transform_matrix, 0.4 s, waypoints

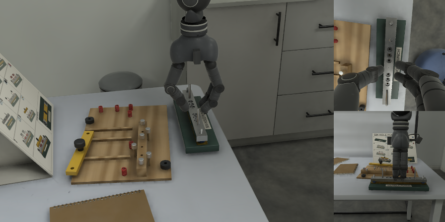R 699 0 64, -1 0 -100, -93 -36 1, 24, tips 0 -24 176, 15 23 178, -15 23 178. Camera 504 907 553, 25 -84 -48, -96 -26 -3
matrix: 0.358 -0.934 -0.007 0.699 -0.934 -0.358 0.001 0.000 -0.003 0.006 -1.000 0.064; gripper: 0.024; thumb: 0.000 -0.024 0.176; index: 0.015 0.023 0.178; middle: -0.015 0.023 0.178

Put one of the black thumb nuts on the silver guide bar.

matrix: 0.358 -0.934 -0.007 0.709 -0.934 -0.358 0.001 0.002 -0.003 0.006 -1.000 0.092; gripper: 0.023
